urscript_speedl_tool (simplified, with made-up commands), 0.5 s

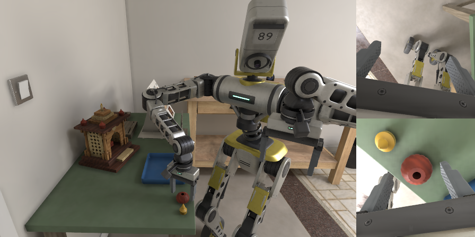R 17 596 679, 0 100 0, -86 0 51, 74. L 273 326 482, 0 100 0, -84 0 54, 102. Base. Camera 633, 0 39 92, 100 0 0

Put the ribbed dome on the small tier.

right: speedl(in_tool([0.000, 0.001, 0.030, 0.00, 0.00, 0.00]), a=5)
right: rq_move(84)
left: speedl(in_tool([0.000, 0.000, 0.000, 0.00, 0.00, 0.00]), a=5)
left: rq_move(19)
set_base([0.000, 0.000, 0.000])
